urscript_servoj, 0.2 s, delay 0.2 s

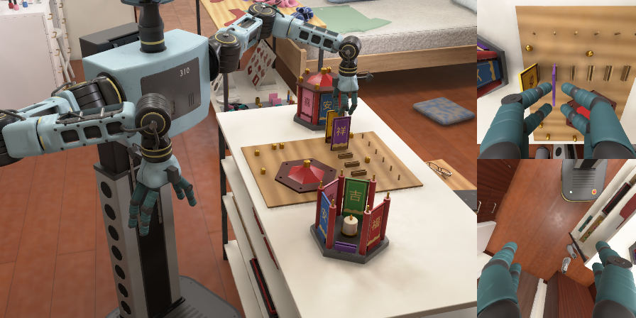R joints 120 72 -105 122 105 -97 -40, 386 -275 314, 0 0 -100, 0 100 0, 112, tips 19 -66 131, 19 66 131, -19 66 131, -19 -66 131. L joints 78 114 -92 91 -85 77 -59, 246 641 168, 0 -1 -100, 81 -58 0, 12, tips 19 14 131, 19 -14 131, -19 -15 131, -19 14 131. Torso joints 733. Base. Camera 1118 -829 979, -58 63 -51, 74 68 -1
servoj([2.0945, 1.2572, -1.8273, 2.1314, 1.8353, -1.6924, -0.7009]) # right
rq_move(0) # right
set_thumb([0.019, -0.066, 0.131]) # right
set_index([0.019, 0.066, 0.131]) # right
set_middle([-0.019, 0.066, 0.131]) # right
set_ring([-0.019, -0.066, 0.131]) # right
servoj([1.3534, 1.9916, -1.6109, 1.5939, -1.4827, 1.3355, -1.0311]) # left
rq_move(227) # left
set_thumb([0.019, 0.014, 0.131]) # left
set_index([0.019, -0.014, 0.131]) # left
set_middle([-0.019, -0.015, 0.131]) # left
set_ring([-0.019, 0.014, 0.131]) # left
set_torso([0.733])
set_base([0.000, 0.000, 0.0000])

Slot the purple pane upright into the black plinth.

servoj([1.3504, 1.9926, -1.6286, 1.5877, -1.4813, 1.3092, -1.0383]) # left
rq_move(226) # left
set_index([0.019, -0.013, 0.131]) # left
set_base([0.000, 0.000, -0.0003])
